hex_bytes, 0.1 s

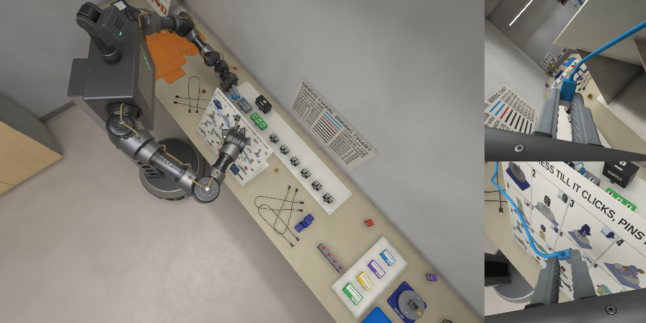R 24 1188 577, -3 81 58, 100 -1 7, 15. L 45 1243 826, 43 0 -90, -47 86 -23, 15. Base. Camera 2284, 6 94 32, 100 -6 0

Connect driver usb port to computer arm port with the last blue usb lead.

800800800800800800FFF800800800800800800FFF9037FC790
